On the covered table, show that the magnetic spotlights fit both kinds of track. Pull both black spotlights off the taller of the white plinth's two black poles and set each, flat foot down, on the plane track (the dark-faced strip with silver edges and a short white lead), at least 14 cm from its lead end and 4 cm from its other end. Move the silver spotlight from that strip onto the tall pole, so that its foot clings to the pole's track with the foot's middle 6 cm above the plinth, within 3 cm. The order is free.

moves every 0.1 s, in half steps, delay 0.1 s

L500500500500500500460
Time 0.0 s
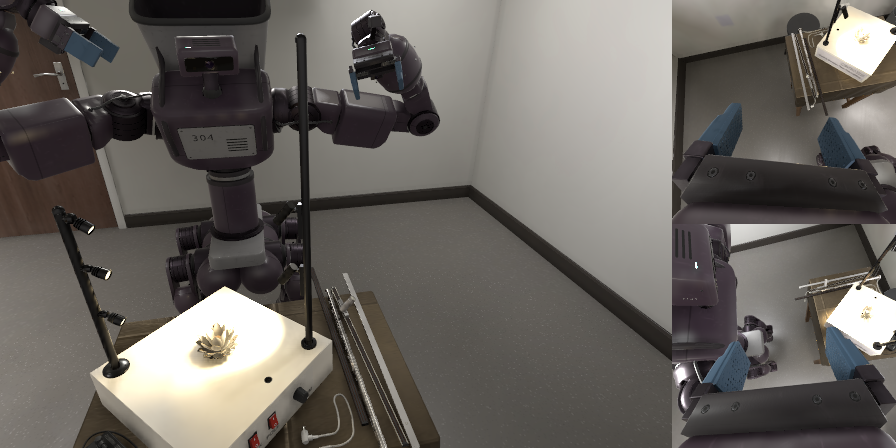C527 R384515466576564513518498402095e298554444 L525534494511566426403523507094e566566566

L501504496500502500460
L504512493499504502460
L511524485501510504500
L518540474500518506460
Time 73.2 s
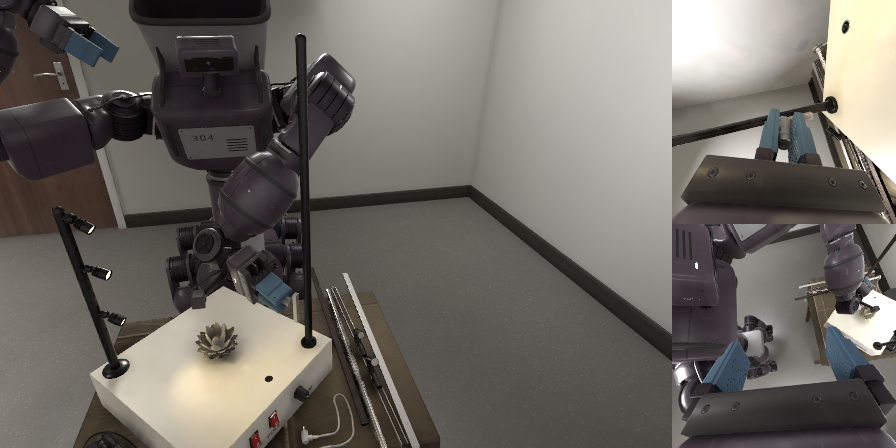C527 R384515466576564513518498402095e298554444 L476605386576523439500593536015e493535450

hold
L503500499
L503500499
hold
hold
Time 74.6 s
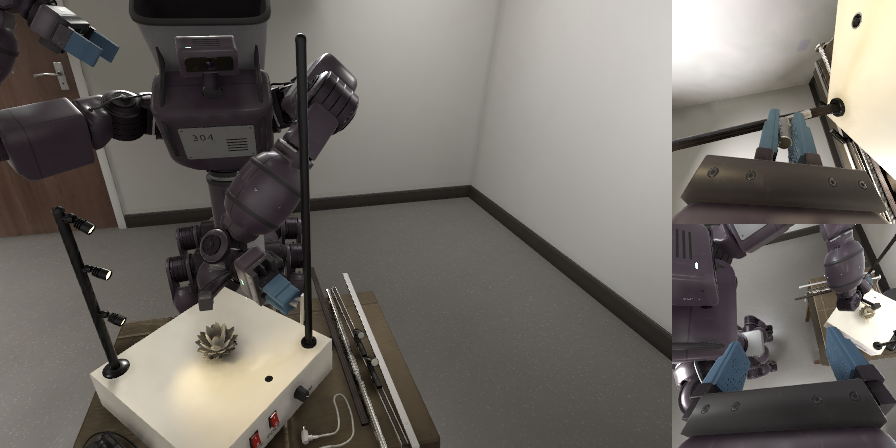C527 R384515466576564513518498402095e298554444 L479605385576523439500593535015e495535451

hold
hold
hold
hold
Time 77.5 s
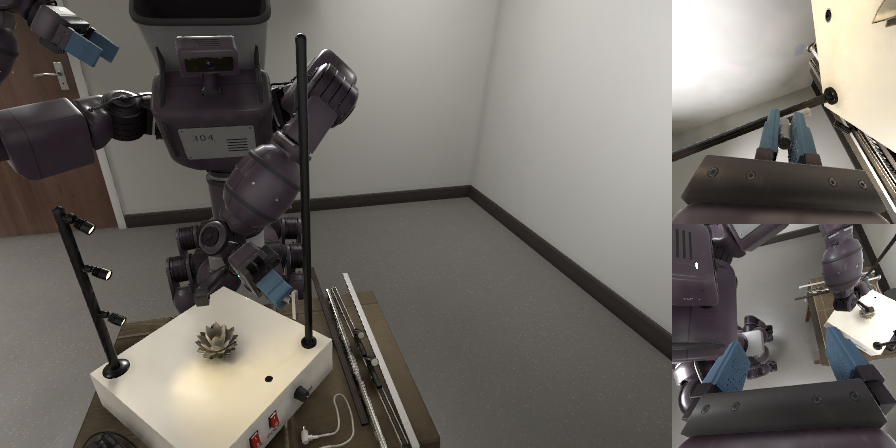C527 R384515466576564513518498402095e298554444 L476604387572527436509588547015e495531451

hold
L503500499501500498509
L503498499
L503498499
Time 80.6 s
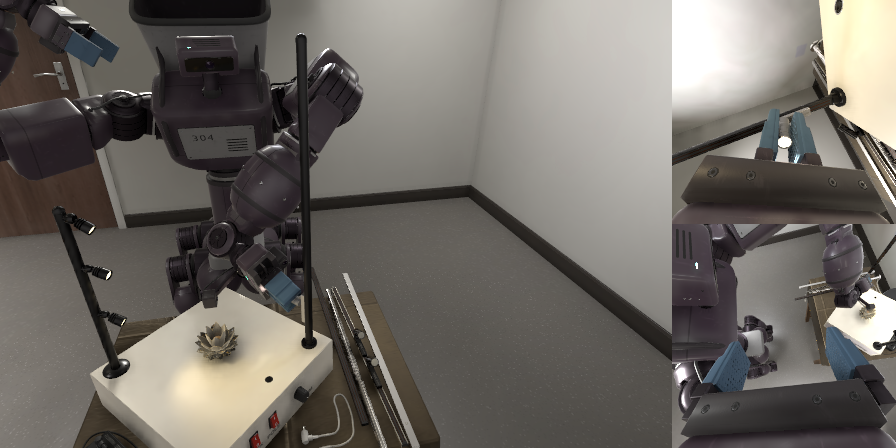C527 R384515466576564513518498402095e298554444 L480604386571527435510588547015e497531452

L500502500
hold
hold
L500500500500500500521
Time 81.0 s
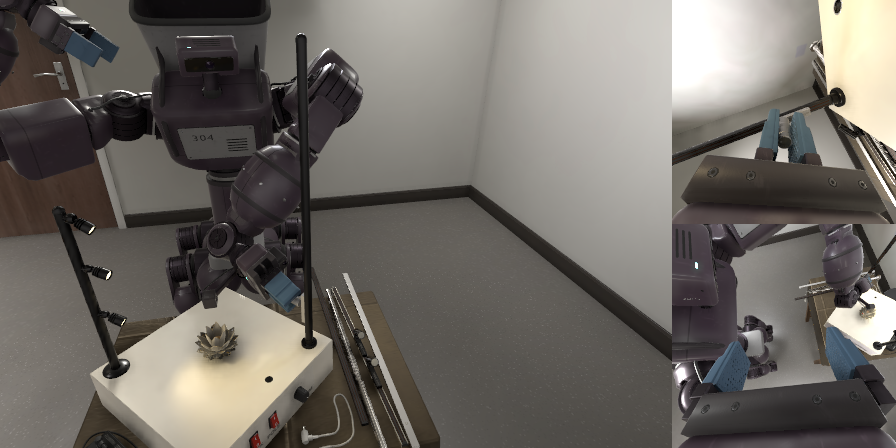C527 R384515466576564513518498402095e298554444 L480604386571527435510588547015e497531452

hold
hold
hold
hold
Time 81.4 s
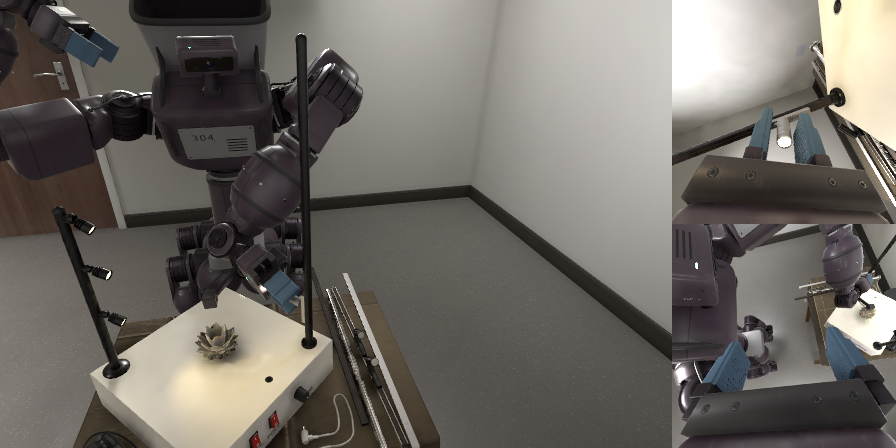C527 R384515466576564513518498402095e298554444 L480605386571527435510588547035e497531452

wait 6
L497498503
L494498506
L485494514
L477492520
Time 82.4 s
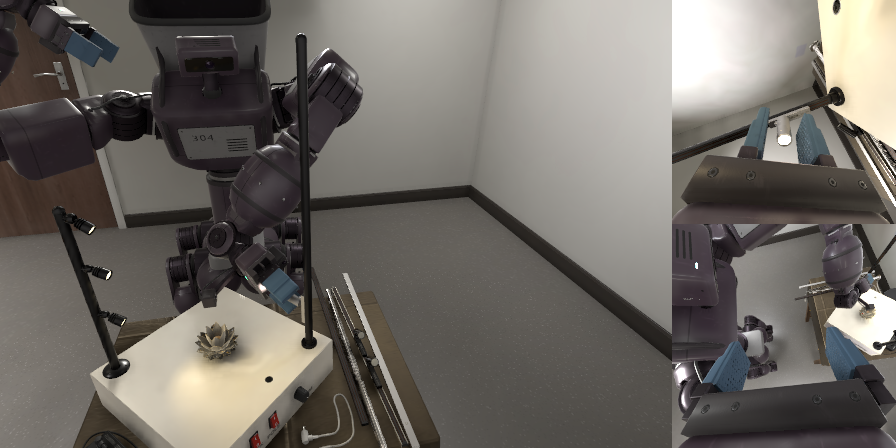C527 R384515466576564513518498402095e298554444 L479604386571527435510588547036e497531452

L469486526e481484500
L465482533
L461470538
L458464539
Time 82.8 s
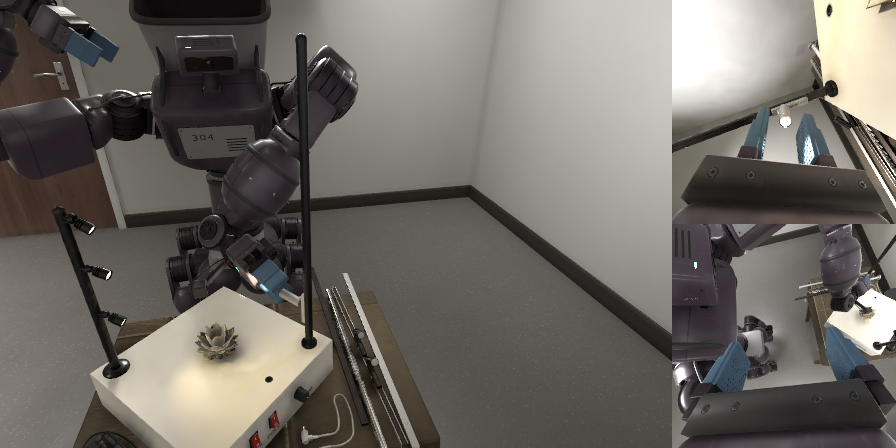C527 R384515466576564513518498402095e298554445 L474601391571526435510588547036e494528452

L457452537
L459444538
L465442533
L471452527
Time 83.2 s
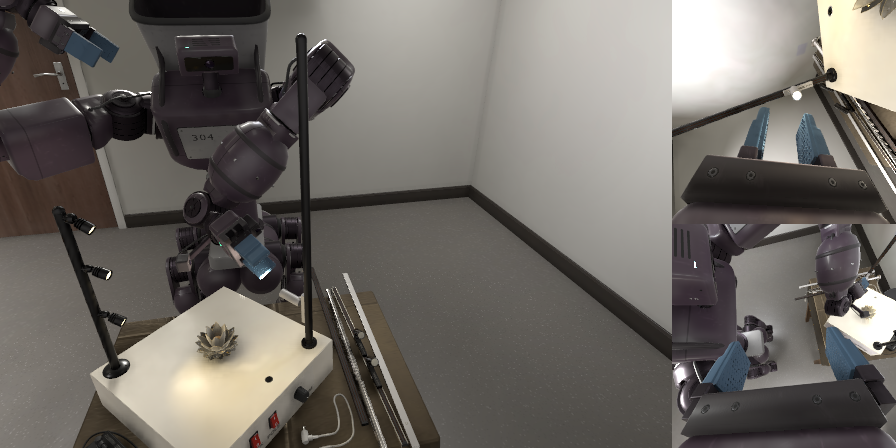C527 R384515466576564513518498402095e298554445 L465593399571527435510588547036e492521453

L480468517
L488480511
L494490505
hold
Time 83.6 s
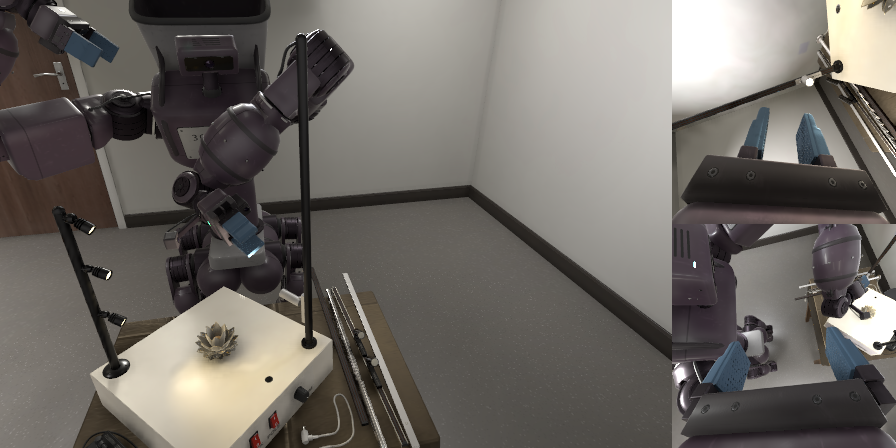C527 R384515466576564513518498402095e298554445 L461585403571527435510588547036e491517455

hold
hold
hold
hold
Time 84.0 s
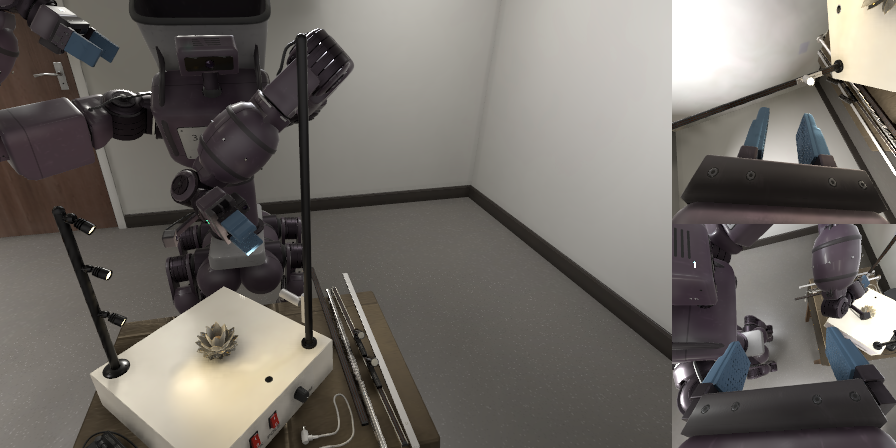C527 R384515466576564513518498402095e298554445 L460585403571527435510588547036e490516455

hold
hold
hold
hold
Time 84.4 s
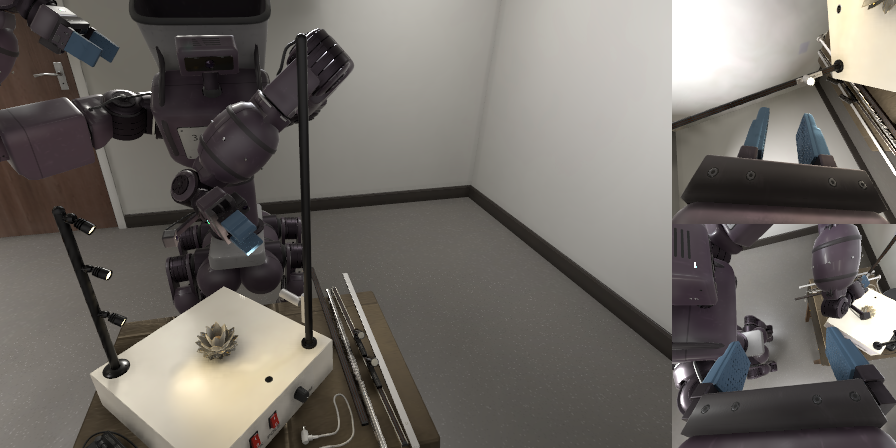C527 R384515466576564513518498402095e298554445 L460585403571527435510588547036e490516455

hold
hold
hold
hold
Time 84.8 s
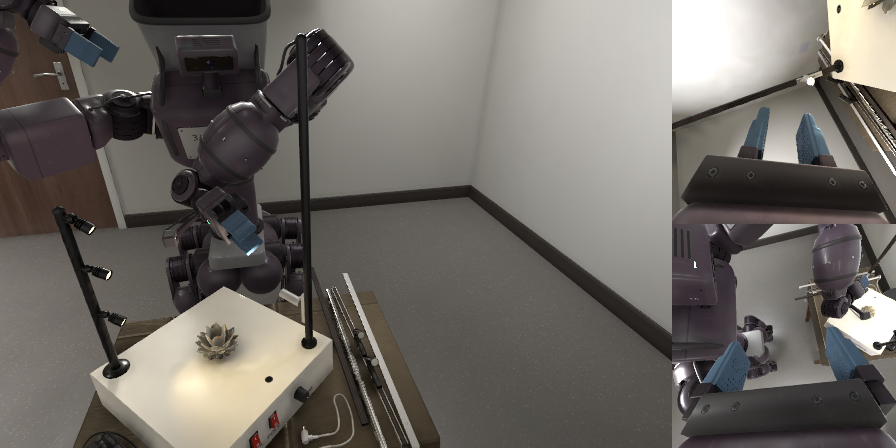C527 R384515466576564513518498402095e298554445 L460585403571527435510588547036e490516455

done
